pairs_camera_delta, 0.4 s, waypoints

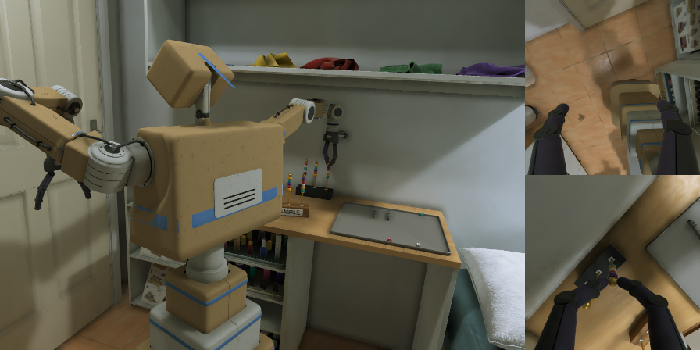R 313 -59 1682, -5 97 25, 38 25 -89, 12, tips 0 -14 146, 0 14 146. L -612 77 1108, -5 97 25, 61 -17 77, 126, tips 0 75 146, 0 -74 147. Base. Camera 521, 5 -97 -25

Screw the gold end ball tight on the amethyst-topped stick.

R: position x=+0 y=+1 z=+0 rotation rx=-0.3 ry=+4.1 rz=+1.1 grip=-12 thumb thumb_x=+0 thumb_y=+9 thumb_z=-4 index index_x=+0 index_y=-13 index_z=-5 | L: position x=+0 y=+0 z=+0 rotation rx=+0.1 ry=+0.0 rz=+0.0 | base forward=+0 left=+0 turn_left=+0.0
